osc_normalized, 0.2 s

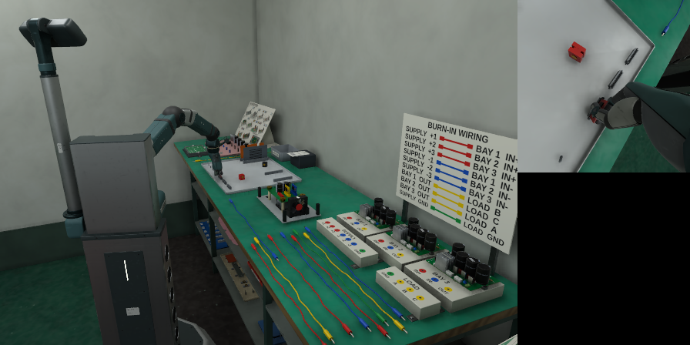R 664 -283 833, 59 14 -80, -78 -18 -60, 0, tips 40 58 113, 20 42 118, 6 35 74. Base. Camera -1343 -415 1527, 94 -5 -33, -6 -100 -3

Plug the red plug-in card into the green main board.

[0.003, 0.001, 0.029, 0.000, 0.000, 0.000, 1.00, 0.000, 0.000, 0.000, 0.000, 0.000, 0.000, 0.000, 0.000, 0.000, 0.000, 0.000, 0.000]
